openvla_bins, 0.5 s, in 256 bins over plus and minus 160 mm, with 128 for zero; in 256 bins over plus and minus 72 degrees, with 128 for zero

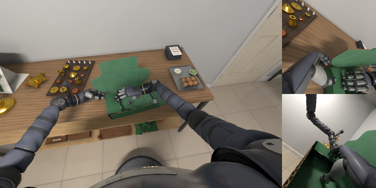R -112 47 716, -64 56 52, -73 -23 -65, 74, tips 16 2 125, 22 92 125, 4 90 126, -12 93 122, -27 93 108. L -235 6 704, 93 11 34, 25 47 -84, 50, tips 15 -15 125, 21 -80 126, 4 -79 125, -12 -80 122, -28 -82 109. Base. Head -10 55. Camera 1461, 0 -57 -82

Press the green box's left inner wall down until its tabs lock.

129 135 134 128 128 128 202 129 139 130 128 125 129 128 128 128 128 128 128 128 128 128 125 140 122 115 127 116 133 128 128 128 128 128 128 128 128 128 128 128 128 128 128 128 128 128 128 128 128
